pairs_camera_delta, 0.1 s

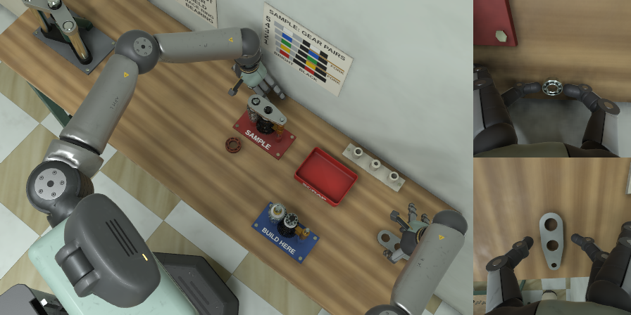R 429 225 1415, -19 19 96, 61 -75 27, 63, tips 0 -41 145, 23 102 129, 0 40 147, -23 102 129. L 47 -224 1618, 9 25 96, -76 -60 23, 33, tips 0 26 129, 23 -101 131, 0 -25 130, -23 -103 129. Base. Camera 1448, 0 -34 -94

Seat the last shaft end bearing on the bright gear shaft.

R: position x=+0 y=+0 z=+1 rotation rx=+0.0 ry=-0.1 rz=+0.0 grip=+1 thumb thumb_x=+0 thumb_y=+0 thumb_z=+0 index index_x=+0 index_y=+0 index_z=+0 middle middle_x=+0 middle_y=+0 middle_z=+0 ring ring_x=+0 ring_y=+0 ring_z=+1 | L: position x=+0 y=+3 z=+5 rotation rx=+0.4 ry=-0.6 rz=+0.2 grip=-7 thumb thumb_x=+0 thumb_y=-2 thumb_z=+0 index index_x=+0 index_y=-2 index_z=-2 middle middle_x=+0 middle_y=+5 middle_z=+0 ring ring_x=+0 ring_y=+0 ring_z=+0 | base forward=+0 left=+0 turn_left=+0.0
